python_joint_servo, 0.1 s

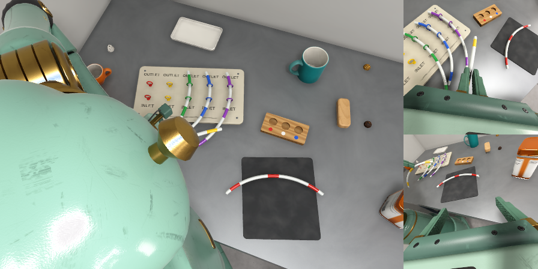R joints -2 50 -28 93 -85 51 -94, 352 -234 989, 29 78 -55, 91 -41 -9, 110. L joints -5 67 -72 129 -13 -67 -68, 204 272 971, 61 -6 -79, -11 -99 -1, 8. Torso joints 560. Base. Camera 123 -71 1823, 15 36 -92, 88 -47 -4
right.servo_j([-0.034, 0.869, -0.484, 1.616, -1.490, 0.897, -1.645])
right.gripper.move(0.110)
left.servo_j([-0.091, 1.174, -1.256, 2.246, -0.227, -1.177, -1.193])
left.gripper.move(0.008)
torso.move(0.560)
base.move(0.000, 0.000, 0.000)

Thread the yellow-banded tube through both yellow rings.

right.servo_j([-0.034, 0.870, -0.484, 1.616, -1.491, 0.896, -1.643])
left.servo_j([-0.212, 1.278, -1.246, 2.226, -0.394, -1.170, -0.956])
left.gripper.move(0.000)
